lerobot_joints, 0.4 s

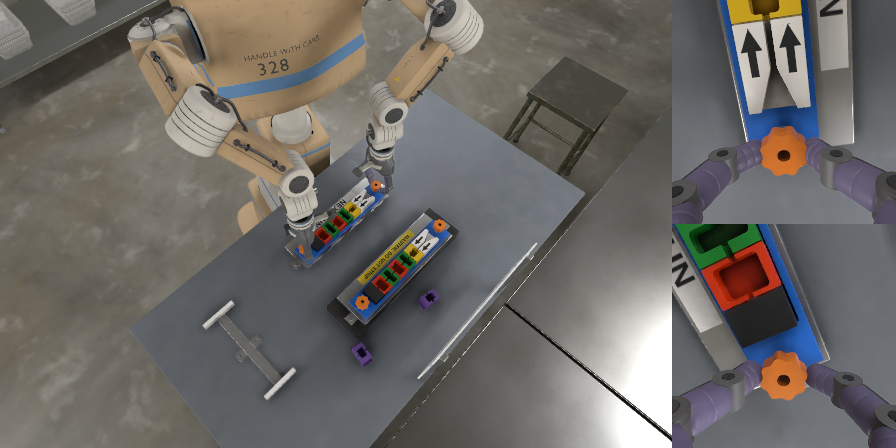R joints 106 3 -142 91 -39 15 -173, 404 -162 56, 0 -1 -100, 98 -18 0, 26, tips 0 -22 146, 0 21 147. L joints 104 -2 -132 103 -46 5 -158, 330 102 55, 0 0 -100, -98 -18 0, 21, tips 0 19 145, 0 -18 146. Torso joints 585. Base. Camera 862 -329 1062, -42 24 -88, 49 87 0
{"right_j1.pos": 105.7, "right_j2.pos": 3.3, "right_j3.pos": -142.1, "right_j4.pos": 90.7, "right_j5.pos": -39.0, "right_j6.pos": 14.5, "right_j7.pos": -172.6, "right_grip.pos": 21, "right_thumb_x.pos": 0.0, "right_thumb_y.pos": -21.8, "right_thumb_z.pos": 146.3, "right_index_x.pos": 0.0, "right_index_y.pos": 21.1, "right_index_z.pos": 146.8, "left_j1.pos": 103.8, "left_j2.pos": -1.7, "left_j3.pos": -132.3, "left_j4.pos": 102.5, "left_j5.pos": -45.9, "left_j6.pos": 4.7, "left_j7.pos": -158.5, "left_grip.pos": 16, "left_thumb_x.pos": 0.0, "left_thumb_y.pos": 19.0, "left_thumb_z.pos": 145.1, "left_index_x.pos": 0.0, "left_index_y.pos": -18.4, "left_index_z.pos": 146.0, "t1.pos": 584.8, "forward.pos": 0.0, "left.pos": 0.0, "turn_left.pos": 0.0}

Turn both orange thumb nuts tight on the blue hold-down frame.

{"right_j1.pos": 105.8, "right_j2.pos": 3.5, "right_j3.pos": -142.0, "right_j4.pos": 90.8, "right_j5.pos": -39.1, "right_j6.pos": 14.5, "right_j7.pos": -172.4, "right_grip.pos": 6, "right_thumb_x.pos": 0.0, "right_thumb_y.pos": 3.4, "right_thumb_z.pos": 134.8, "right_index_x.pos": 0.0, "right_index_y.pos": -13.6, "right_index_z.pos": 128.7, "left_j1.pos": 107.9, "left_j2.pos": -5.7, "left_j3.pos": -138.4, "left_j4.pos": 103.4, "left_j5.pos": -38.2, "left_j6.pos": 7.0, "left_j7.pos": -172.2, "left_grip.pos": 20, "left_thumb_x.pos": 0.0, "left_thumb_y.pos": 22.6, "left_thumb_z.pos": 145.3, "left_index_x.pos": 0.0, "left_index_y.pos": -21.7, "left_index_z.pos": 146.2, "t1.pos": 584.0, "forward.pos": 0.0, "left.pos": -0.1, "turn_left.pos": 0.0}
